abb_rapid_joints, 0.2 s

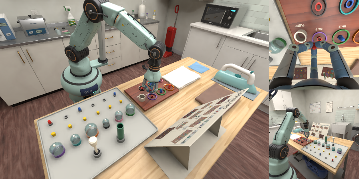R joints -27 27 85 -6 61 -26, 470 244 87, -1 -1 -100, 57 82 -1, 8, tips 0 -11 146, 10 6 146, -11 6 146. Torso joints 204. Base. Camera 872 -198 588, -60 47 -65, 60 80 4
MoveAbsJ [-27.3,26.5,84.6,-5.5,60.7,-25.7], vmax, fine, tool0;
g_MoveTo 7.8;
Set_thumb [0.0,-11.4,145.8];
Set_index [9.9,5.9,146.2];
Set_middle [-11.3,6.2,145.9];
Set_torso [204.4];
Set_base [0.0,0.0,0.0];

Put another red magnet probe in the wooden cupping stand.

MoveAbsJ [-28.4,29.4,82.7,-5.4,59.5,-24.5], vmax, fine, tool0;
g_MoveTo 0.0;
Set_thumb [0.0,4.1,137.5];
Set_index [-11.0,-5.8,132.7];
Set_middle [9.0,-5.3,132.7];
